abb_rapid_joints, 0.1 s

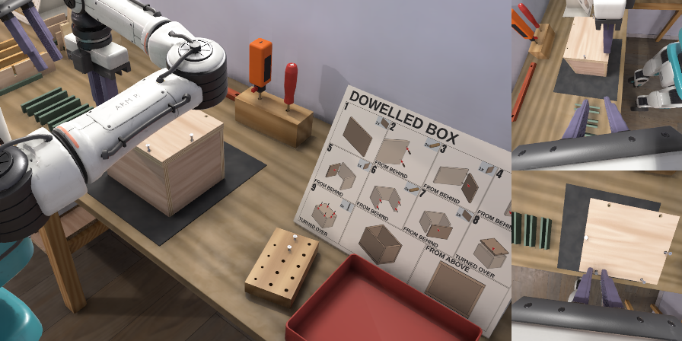R joints 96 15 -85 95 97 -96 87, 420 -10 178, 0 0 -100, -11 -99 0, 21. L joints 126 57 -119 106 125 -68 -43, 452 189 230, 7 -43 -90, -99 -14 -1, 37. Torso joints 407. Base. Camera -192 -743 812, 65 40 -65, 54 -84 1
T_ROB_R: MoveAbsJ [96.3,14.8,-85.2,95.1,96.6,-95.9,87.0], vmax, fine, tool0;
T_ROB_R: g_MoveTo 20.6;
T_ROB_L: MoveAbsJ [126.2,57.4,-118.7,105.9,125.4,-67.5,-42.5], vmax, fine, tool0;
T_ROB_L: g_MoveTo 36.8;
Set_torso [407.5];
Set_base [0.0,0.0,0.0];

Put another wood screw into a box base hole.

T_ROB_R: MoveAbsJ [98.5,18.3,-83.7,96.9,99.1,-97.8,85.7], vmax, fine, tool0;
T_ROB_L: MoveAbsJ [126.1,57.2,-118.7,105.9,125.3,-67.3,-42.4], vmax, fine, tool0;
Set_torso [408.9];
